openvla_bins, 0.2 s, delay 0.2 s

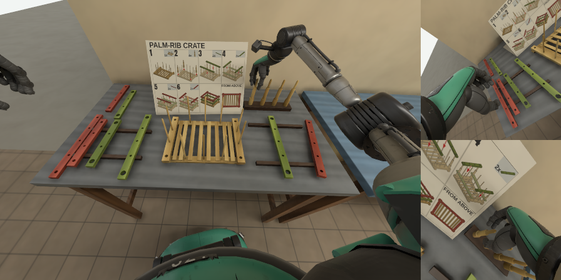R 210 -254 641, 0 71 70, -24 -68 69, 32, tips 15 23 124, 24 70 125, 6 71 126, -10 40 66, -21 39 60. L -430 -96 306, -3 61 79, -11 78 -61, 39, tips 15 -20 124, 21 -74 125, 4 -74 125, -12 -75 122, -27 -77 109. Base. Head -14 44. Camera 465, 3 -62 -78

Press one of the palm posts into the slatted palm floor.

128 135 137 128 128 128 86 128 128 128 128 128 128 128 128 128 128 128 128 128 128 128 128 128 128 128 128 128 105 128 128 128 128 128 128 128 128 128 128 128 128 128 128 128 128 128 128 128 128
